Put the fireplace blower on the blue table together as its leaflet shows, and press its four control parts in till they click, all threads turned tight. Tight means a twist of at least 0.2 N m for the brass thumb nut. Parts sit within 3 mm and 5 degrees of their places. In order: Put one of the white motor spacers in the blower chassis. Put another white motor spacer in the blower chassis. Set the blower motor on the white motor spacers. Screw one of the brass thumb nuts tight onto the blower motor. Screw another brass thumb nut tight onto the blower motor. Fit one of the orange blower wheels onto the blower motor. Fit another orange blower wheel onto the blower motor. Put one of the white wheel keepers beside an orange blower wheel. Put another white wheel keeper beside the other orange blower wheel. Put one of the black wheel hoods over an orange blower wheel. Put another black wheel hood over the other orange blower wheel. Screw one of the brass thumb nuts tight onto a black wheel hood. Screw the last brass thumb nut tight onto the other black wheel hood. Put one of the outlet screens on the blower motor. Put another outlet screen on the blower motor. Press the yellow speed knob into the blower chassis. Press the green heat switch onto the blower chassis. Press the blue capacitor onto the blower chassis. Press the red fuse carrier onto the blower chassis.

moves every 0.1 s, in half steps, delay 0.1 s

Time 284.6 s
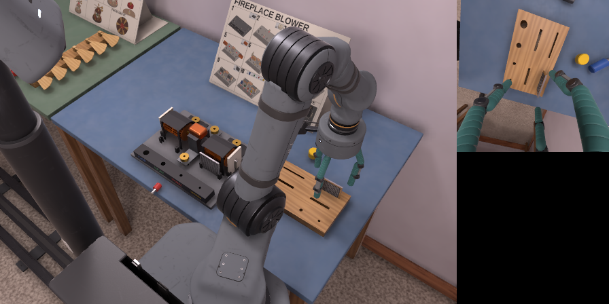C550 R552711404500600500463500593095e521599375

hold
hold
R500520500
R501538503
R501544503
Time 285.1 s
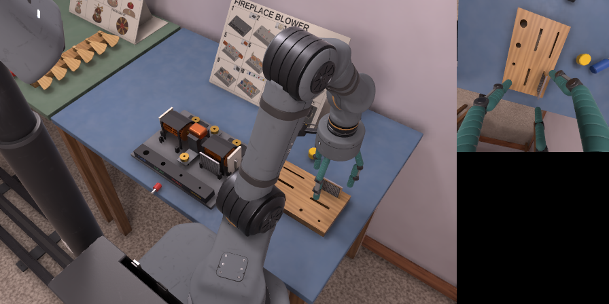C550 R552714404500600500463500593095e521599376

R500538500500500500473
R498524499
R500508500
hold
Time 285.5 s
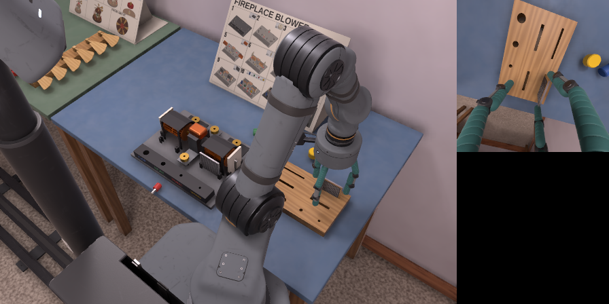C550 R552721404500600500463500593088e526602380

R500500500
hold
hold
R500476500
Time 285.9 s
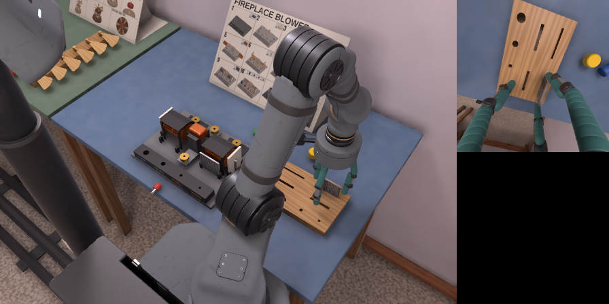C550 R552721404500600500463500593079e526602380

R497448501
R487426505
R469420513
R436426527
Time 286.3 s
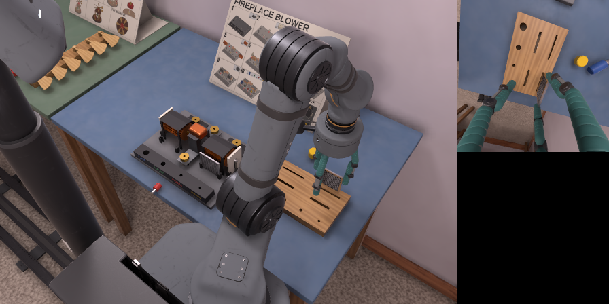C550 R550709405501600500463500593079e520599375

R407440539
R393456544
R387466546
R386474547
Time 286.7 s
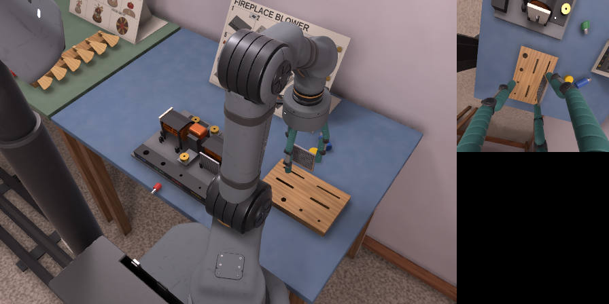C550 R533698412501600500463500593079e504596370

R386480547
R385482547
R385482547e445502516
R386482547
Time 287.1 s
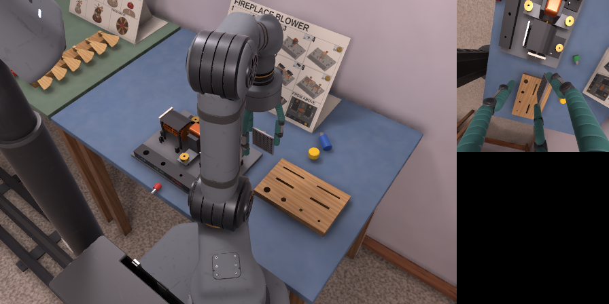C550 R505692423501600500463501593079e492596372

R386484547
R386484547502500501500
R385484545
R385486545
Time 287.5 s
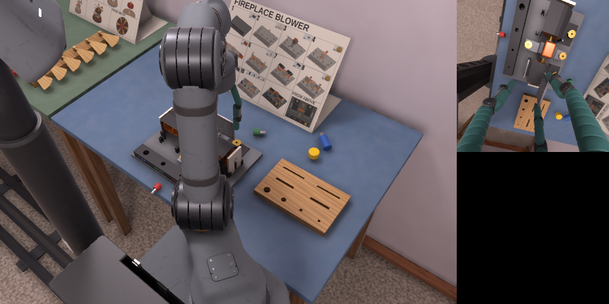C550 R480688434501600500463501593079e481597378

R386492547
R386504547
R389518546
R400544540
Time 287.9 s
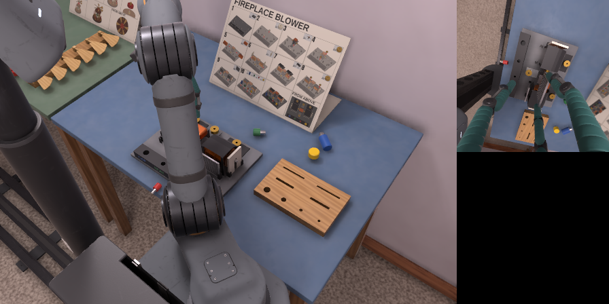C550 R455687444501600499463501593079e469602387

R419570533
R454582522
R483582510
R499570502
